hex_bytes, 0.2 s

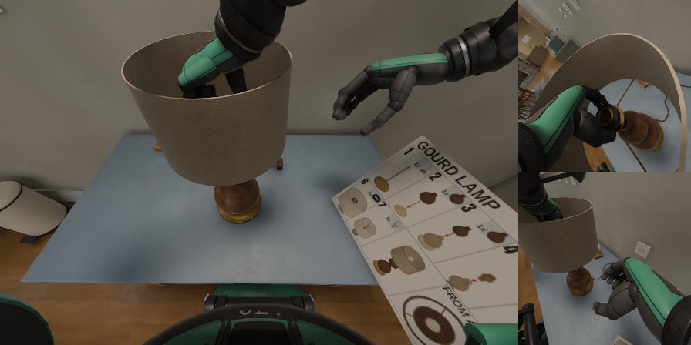R 177 203 276, -47 81 -34, -57 1 82, 47, tips 15 16 124, 21 78 125, 4 78 125, -13 78 122, -27 80 110. L -68 194 278, 0 100 0, 94 0 -35, 49, tips 15 -16 124, 24 -80 126, 7 -79 125, -10 -42 56, -22 -42 51. Base. Head 0 45. Camera 550, 0 80 60, 100 0 0

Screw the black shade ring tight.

80080080080080080081B800800800800800800800800800800800800800800800800800800800800800A4680F7FA7FF8008008008008008008067EC7EE800800800800800800800800
